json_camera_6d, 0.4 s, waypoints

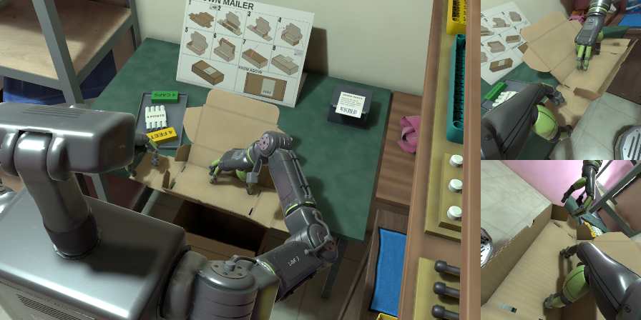R -24 68 1329, -4 65 75, -92 -32 23, 96, tips 16 -8 123, 24 103 125, 6 103 125, -10 40 66, -21 39 60. L -268 18 1322, 19 83 53, -78 45 -43, 50, tips 15 -14 124, 24 -79 125, 7 -79 125, -10 -40 66, -21 -39 60. Base. Camera 1889, 2 -66 -75
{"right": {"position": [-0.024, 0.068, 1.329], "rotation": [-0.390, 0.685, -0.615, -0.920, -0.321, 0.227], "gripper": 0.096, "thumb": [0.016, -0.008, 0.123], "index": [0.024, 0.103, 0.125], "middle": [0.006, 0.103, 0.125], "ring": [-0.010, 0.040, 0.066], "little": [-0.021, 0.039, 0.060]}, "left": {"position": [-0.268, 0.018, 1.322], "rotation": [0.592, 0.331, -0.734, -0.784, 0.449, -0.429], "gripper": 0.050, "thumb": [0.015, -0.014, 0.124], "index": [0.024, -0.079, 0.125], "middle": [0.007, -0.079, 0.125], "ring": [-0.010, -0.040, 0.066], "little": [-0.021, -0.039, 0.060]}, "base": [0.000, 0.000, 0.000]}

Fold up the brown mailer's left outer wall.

{"right": {"position": [-0.022, 0.082, 1.339], "rotation": [-0.392, 0.673, -0.627, -0.920, -0.292, 0.262], "gripper": 0.082, "thumb": [0.015, -0.004, 0.124], "index": [0.024, 0.103, 0.125], "middle": [0.005, 0.098, 0.128], "ring": [-0.010, 0.041, 0.067], "little": [-0.021, 0.039, 0.061]}, "left": {"position": [-0.291, 0.050, 1.313], "rotation": [0.578, 0.468, -0.669, -0.787, 0.537, -0.303], "gripper": 0.077, "thumb": [0.015, 0.001, 0.124], "index": [0.024, -0.095, 0.125], "middle": [0.007, -0.095, 0.125], "ring": [-0.010, -0.041, 0.066], "little": [-0.021, -0.039, 0.060]}, "base": [0.000, -0.001, 0.000]}
